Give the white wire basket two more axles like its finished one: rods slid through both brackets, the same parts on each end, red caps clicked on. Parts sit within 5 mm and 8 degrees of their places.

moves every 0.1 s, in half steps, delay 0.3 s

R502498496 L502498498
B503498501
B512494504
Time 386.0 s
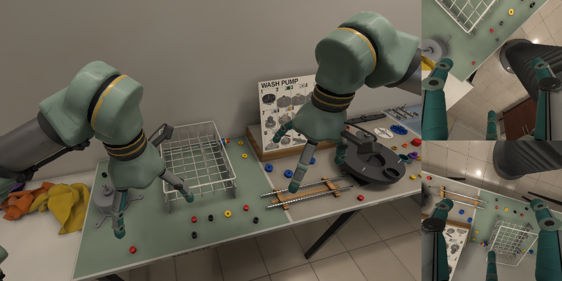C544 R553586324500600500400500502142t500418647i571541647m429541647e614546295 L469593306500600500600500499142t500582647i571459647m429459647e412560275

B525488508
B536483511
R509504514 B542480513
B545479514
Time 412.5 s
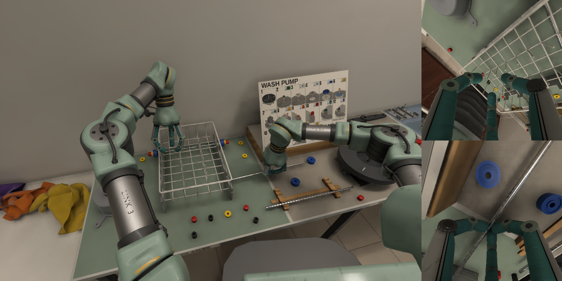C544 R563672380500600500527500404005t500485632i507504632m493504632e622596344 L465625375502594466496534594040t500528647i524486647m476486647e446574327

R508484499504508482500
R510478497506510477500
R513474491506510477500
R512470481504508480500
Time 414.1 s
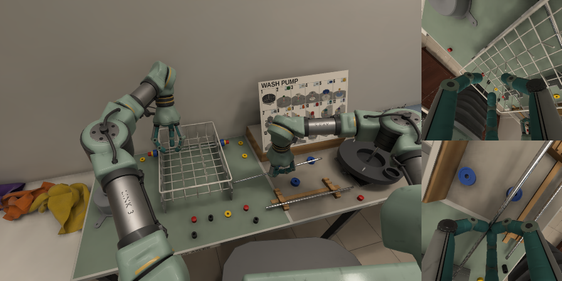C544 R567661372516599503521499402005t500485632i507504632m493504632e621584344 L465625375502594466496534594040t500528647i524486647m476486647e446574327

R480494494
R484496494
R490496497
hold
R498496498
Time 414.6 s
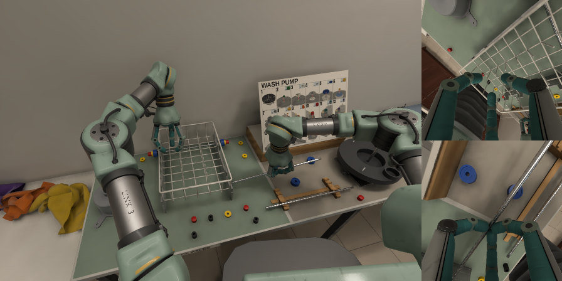C544 R566660371517599503521499402005t500485632i507504632m493504632e619584344 L465625375502594466496534594040t500528647i524486647m476486647e446574327

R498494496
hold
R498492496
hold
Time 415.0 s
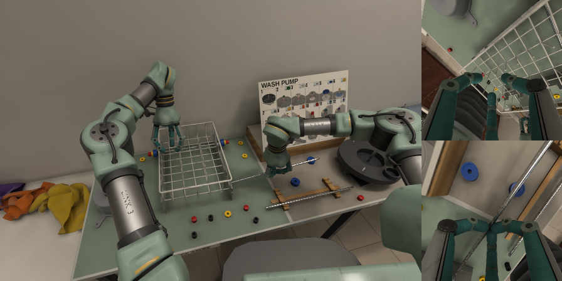C544 R564660371517598503520500402005t500485632i507504632m493504632e618584345 L465625375502594466496534594040t500528647i524486647m476486647e446574327

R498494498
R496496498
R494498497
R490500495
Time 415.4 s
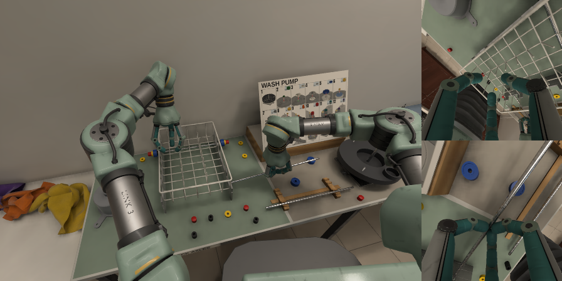C544 R564660371517598503520500402005t500485632i507504632m493504632e618584345 L465625375502594466496534594040t500528647i524486647m476486647e446574327

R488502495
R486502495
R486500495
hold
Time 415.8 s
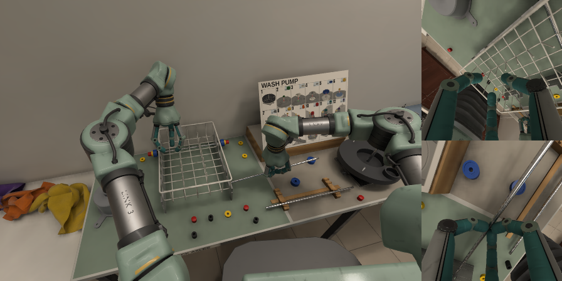C544 R563660371517598503520500402005t500485632i507504632m493504632e617584345 L465625375502594466496534594040t500528647i524486647m476486647e446574327

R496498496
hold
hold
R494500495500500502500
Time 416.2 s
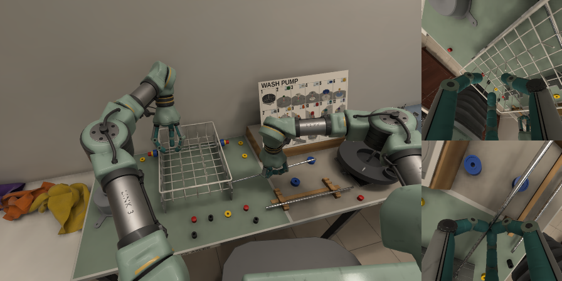C544 R560660370517598503520500402005t500485632i507504632m493504632e615584345 L465625375502594466496534594040t500528647i524486647m476486647e446574327

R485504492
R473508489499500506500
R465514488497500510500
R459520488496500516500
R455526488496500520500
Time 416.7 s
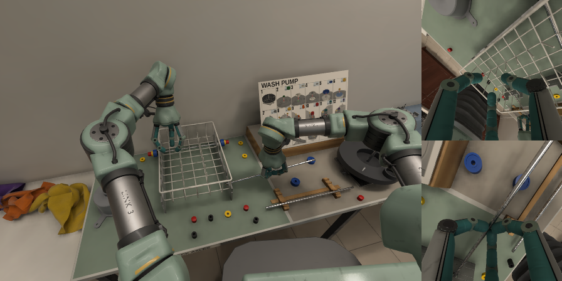C544 R560661370516599503520500402005t500485632i507504632m493504632e614585345 L465625375502594466496534594040t500528647i524486647m476486647e446574327

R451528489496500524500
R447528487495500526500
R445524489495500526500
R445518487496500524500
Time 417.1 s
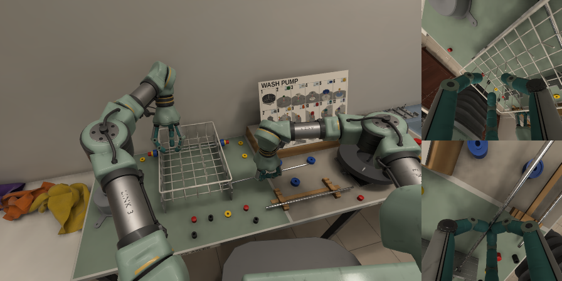C544 R553664369510599501521499402005t500485632i507504632m493504632e613589346 L465625375502594466496534594040t500528647i524486647m476486647e446574327

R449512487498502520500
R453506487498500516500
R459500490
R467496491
